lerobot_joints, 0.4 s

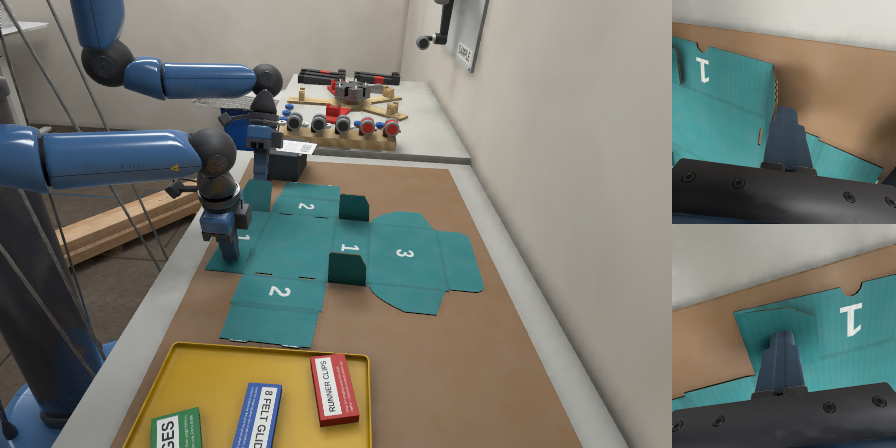R joints -28 -9 95 9 -80 31, 337 -40 29, 1 17 -98, 7 98 17, 0. L joints 14 -10 100 22 -97 -16, 353 195 67, -3 -39 -92, 6 92 -40, 0. Torso joints 790. Base. Camera 531 -688 512, 0 85 -53, 100 3 5
{"right_j1.pos": -28.3, "right_j2.pos": -9.4, "right_j3.pos": 94.9, "right_j4.pos": 8.5, "right_j5.pos": -80.4, "right_j6.pos": 31.1, "right_grip.pos": 0, "left_j1.pos": 13.7, "left_j2.pos": -10.3, "left_j3.pos": 99.9, "left_j4.pos": 22.3, "left_j5.pos": -96.8, "left_j6.pos": -16.3, "left_grip.pos": 0, "t1.pos": 789.7, "forward.pos": 0.0, "left.pos": 0.0, "turn_left.pos": 0.0}

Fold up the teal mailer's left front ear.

{"right_j1.pos": -28.2, "right_j2.pos": -8.9, "right_j3.pos": 92.9, "right_j4.pos": 8.7, "right_j5.pos": -78.9, "right_j6.pos": 30.7, "right_grip.pos": 1, "left_j1.pos": -2.5, "left_j2.pos": -12.0, "left_j3.pos": 102.3, "left_j4.pos": 15.1, "left_j5.pos": -91.1, "left_j6.pos": -1.1, "left_grip.pos": 0, "t1.pos": 788.9, "forward.pos": 0.0, "left.pos": 0.2, "turn_left.pos": 0.0}
